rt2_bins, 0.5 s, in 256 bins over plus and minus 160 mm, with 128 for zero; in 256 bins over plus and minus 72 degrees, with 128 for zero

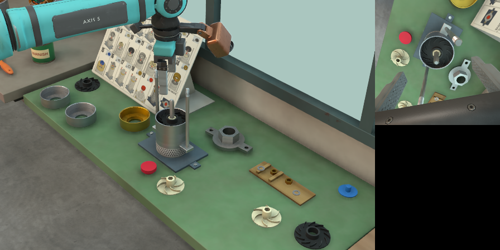R 825 -165 1030, 0 0 -100, 72 69 0, 106. Camera 85 -1229 1779, 50 66 -57, 80 -60 0

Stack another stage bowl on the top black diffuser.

0 94 203 141 128 128 128 10
